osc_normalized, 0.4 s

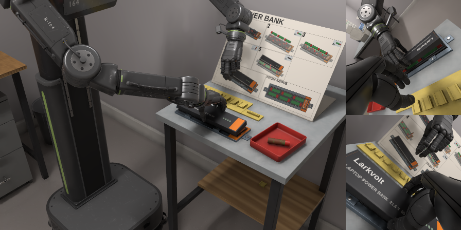R 455 171 41, -1 23 -97, -2 97 23, 52, tips 12 8 105, 17 72 105, 3 72 105, -11 72 102, -23 67 91. L 425 313 112, 14 4 -99, -27 96 0, 19, tips 12 -23 105, 19 -54 105, 6 -55 106, -8 -34 55, -18 -33 50. Base. Camera 1063 -642 708, -57 60 -56, 73 68 -2

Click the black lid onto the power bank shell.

[0.004, 0.012, -0.015, 0.000, 0.000, 0.000, 0.08, 0.000, 0.000, 0.000, 0.000, 0.000, 0.000, 0.000, 0.000, 0.000, 0.000, 0.000, 0.000, 0.000, 0.000, 0.000, 0.000, 0.000, 0.000, 0.000, 0.000, 0.000, 0.55, 0.000, 0.000, 0.000, 0.000, 0.000, 0.000, 0.000, 0.000, 0.000, 0.000, 0.000, 0.000, 0.000, 0.000, 0.000, 0.000, 0.000, 0.000]
